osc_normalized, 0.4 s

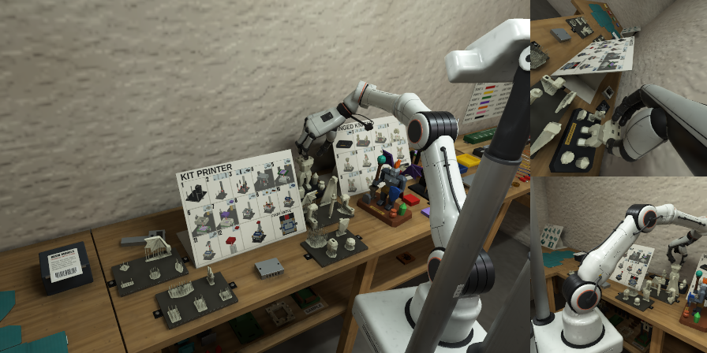R 756 132 197, 29 8 -95, -13 99 4, 39, tips 22 35 177, 34 95 178, 9 95 178, -14 57 93, -31 55 84. Base. Camera -479 646 853, 83 -22 -51, -22 -97 6

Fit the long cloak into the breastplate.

[-0.111, -0.081, -0.018, 0.039, 0.099, -0.443, 0.60, 0.001, 0.037, -0.009, -0.003, -0.029, -0.003, 0.000, -0.031, -0.006, 0.000, 0.003, -0.007, 0.000, 0.000, 0.000, 0.000, 0.000, 0.000]
